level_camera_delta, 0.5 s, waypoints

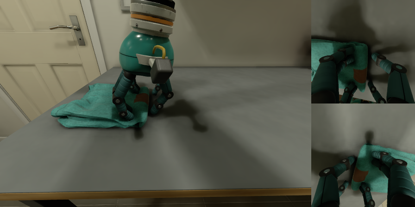R -30 136 195, -16 98 8, -94 -13 -32, 40, tips 0 -30 145, 12 28 146, -12 28 146. L -31 137 312, -16 99 -2, 99 16 -1, 40, tips 0 29 146, 12 -28 147, -12 -29 147. Base. Head 0 32. Camera 161, 0 52 85, 100 0 0

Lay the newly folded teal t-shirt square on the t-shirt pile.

R499505500500500500501t500500500i500500500m500500500 L499503500500500500501t500500500i500500500m500500500 B500500500 E499499
